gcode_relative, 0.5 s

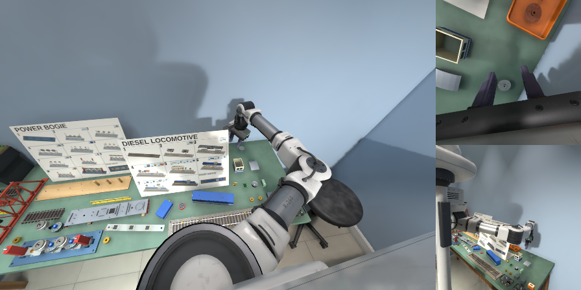R 774 -241 87, 6 13 -99, 85 51 12, 42. Base. Camera 247 -19 674, 66 -16 -73, -23 -97 0

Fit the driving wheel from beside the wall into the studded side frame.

G91 G1 X8.9 Y-47.2 Z-26.7 A-9.2 B0.6 C23.8 S41.9
